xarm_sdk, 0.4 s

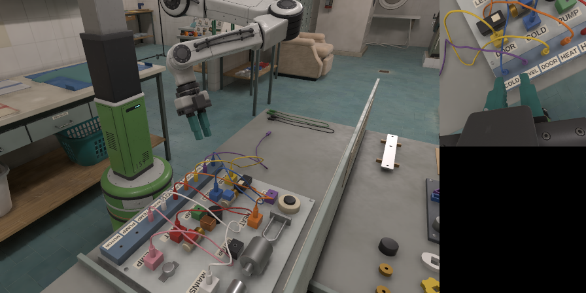R 568 -235 148, 42 -13 -90, -30 -95 0, 22. Base. Camera 1000 -837 535, -45 73 -50, 85 52 -1
arm.set_servo_cartesian([568.4, -234.9, 147.7, -179.7, -25.9, -17.8])
arm.set_gripper_position(198)
base.move(0.0, 0.0, 0.0)

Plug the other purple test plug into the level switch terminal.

arm.set_servo_cartesian([580.8, -175.5, 156.7, -179.9, -13.8, -31.7])
base.move(-0.1, 0.0, 0.0)
